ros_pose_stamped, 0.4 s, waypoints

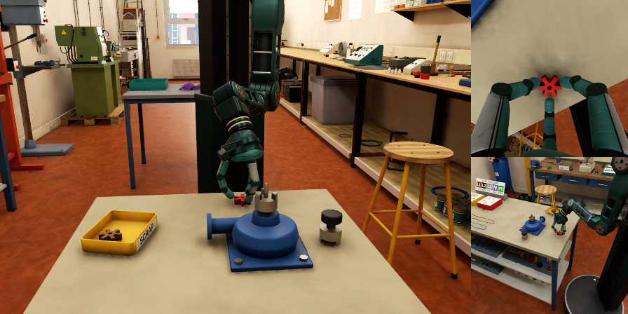R 302 -248 27, 1 -1 -100, -100 8 -1, 40, tips 0 -27 153, 25 15 153, -25 14 153. Base. Camera 1070 -798 403, -79 54 -29, 57 82 0
pose: {position: {x: 0.3022, y: -0.2478, z: 0.0273}, orientation: {x: -0.676, y: 0.737, z: -0.009, w: 0.001}}
gripper: {position: 0.0401}
thumb: {thumb_x: 0.0000, thumb_y: -0.0274, thumb_z: 0.1527}
index: {index_x: 0.0253, index_y: 0.0146, index_z: 0.1525}
middle: {middle_x: -0.0246, middle_y: 0.0142, middle_z: 0.1528}
base: {forward: 0.0000, left: 0.0000, turn_left: 0.000}

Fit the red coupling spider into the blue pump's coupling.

pose: {position: {x: 0.3020, y: -0.2471, z: 0.0153}, orientation: {x: -0.676, y: 0.736, z: 0.001, w: 0.003}}
gripper: {position: 0.0148}
thumb: {thumb_x: 0.0000, thumb_y: -0.0199, thumb_z: 0.1527}
index: {index_x: 0.0191, index_y: 0.0109, index_z: 0.1526}
middle: {middle_x: -0.0169, middle_y: 0.0097, middle_z: 0.1528}
base: {forward: -0.0001, left: 0.0000, turn_left: 0.000}
